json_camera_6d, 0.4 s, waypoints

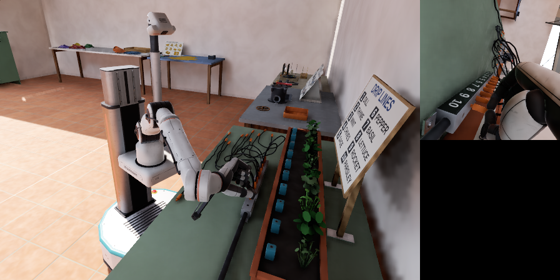R 158 182 900, 86 38 34, -15 -44 89, 0, tips 24 57 154, 26 78 158, 10 62 91, -14 59 82, -31 59 74. Base. Camera 1420, 3 -90 -43
{"arm": {"position": [0.158, 0.182, 0.900], "rotation": [-0.483, 0.816, 0.319, -0.153, -0.438, 0.886], "gripper": 0.000, "thumb": [0.024, 0.057, 0.154], "index": [0.026, 0.078, 0.158], "middle": [0.010, 0.062, 0.091], "ring": [-0.014, 0.059, 0.082], "little": [-0.031, 0.059, 0.074]}, "base": [0.000, 0.000, 0.000]}

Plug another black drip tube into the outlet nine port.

{"arm": {"position": [0.154, 0.189, 0.902], "rotation": [-0.483, 0.817, 0.315, -0.152, -0.433, 0.888], "gripper": 0.000, "thumb": [0.026, 0.069, 0.147], "index": [0.029, 0.062, 0.148], "middle": [0.010, 0.063, 0.089], "ring": [-0.015, 0.061, 0.080], "little": [-0.030, 0.059, 0.072]}, "base": [0.000, 0.000, 0.000]}
